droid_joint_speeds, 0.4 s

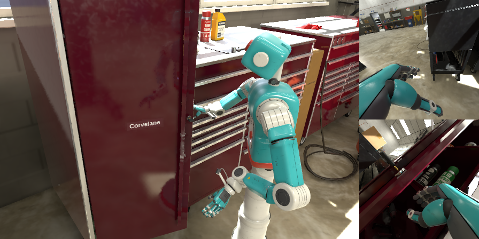R joints -9 74 -29 78 45 46 32, 330 -334 979, 72 32 -62, 62 11 77, 18, tips 10 17 82, 14 45 82, 2 45 82, -8 46 80, -18 47 72. L joints -18 40 -43 121 -43 -81 154, 224 176 880, 65 -17 -74, -25 -97 0, 63, tips 10 8 81, 14 -69 82, 3 -70 83, -8 -70 80, -19 -69 68. Torso joints 463. Camera 267 939 1610, 8 -89 -46, -99 -10 3

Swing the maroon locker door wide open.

[0.16, 0.07, -0.16, 0.31, -0.33, -0.15, 0.19, 0.72, 0.000, 0.000, 0.000, 0.000, 0.000, 0.000, 0.000, 0.000, 0.000, 0.000, 0.000, 0.000, 0.000, 0.000, 0.000, 0.00, 0.00, 0.00, 0.00, 0.00, 0.00, 0.00, 0.00, 0.000, 0.000, 0.000, 0.000, 0.000, 0.000, 0.000, 0.000, 0.000, 0.000, 0.000, 0.000, 0.000, 0.000, 0.000, 0.000]
